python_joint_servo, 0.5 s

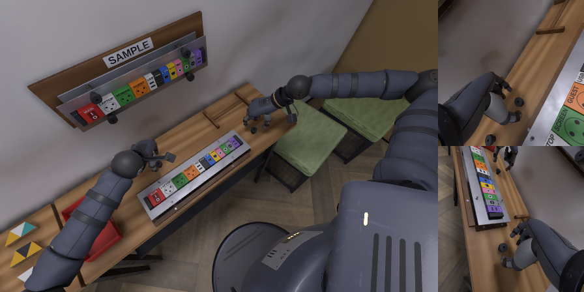R joints 114 65 -122 115 99 -40 -6, 493 -221 56, 0 0 -100, 63 77 0, 33, tips 15 14 124, 15 79 125, 6 43 74, -10 40 66, -21 39 60. L joints 83 51 -84 108 65 -62 38, 566 165 55, 0 0 -100, -91 41 0, 34, tips 15 -13 124, 15 -79 125, 7 -44 75, -10 -40 66, -21 -39 60. Torso joints 546. Base. Camera 181 132 711, 41 -25 -88, -54 -84 -2
right.servo_j([1.986, 1.135, -2.122, 2.005, 1.726, -0.703, -0.111])
right.gripper.move(0.033)
right.move_thumb(0.015, 0.014, 0.124)
right.move_index(0.015, 0.079, 0.125)
right.move_middle(0.006, 0.043, 0.074)
right.move_ring(-0.010, 0.040, 0.066)
right.move_little(-0.021, 0.039, 0.060)
left.servo_j([1.454, 0.894, -1.469, 1.890, 1.129, -1.073, 0.660])
left.gripper.move(0.034)
left.move_thumb(0.015, -0.013, 0.124)
left.move_index(0.015, -0.079, 0.125)
left.move_middle(0.007, -0.044, 0.075)
left.move_ring(-0.010, -0.040, 0.066)
left.move_little(-0.021, -0.039, 0.060)
torso.move(0.546)
base.move(0.000, 0.000, 0.000)

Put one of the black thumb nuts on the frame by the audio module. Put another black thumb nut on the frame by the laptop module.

right.servo_j([1.968, 1.133, -2.127, 2.002, 1.712, -0.685, -0.110])
right.gripper.move(0.022)
right.move_thumb(0.015, 0.020, 0.124)
right.move_index(0.015, 0.070, 0.125)
left.servo_j([1.438, 0.896, -1.474, 1.890, 1.112, -1.060, 0.664])
left.gripper.move(0.023)
left.move_thumb(0.015, -0.020, 0.124)
left.move_index(0.015, -0.071, 0.125)
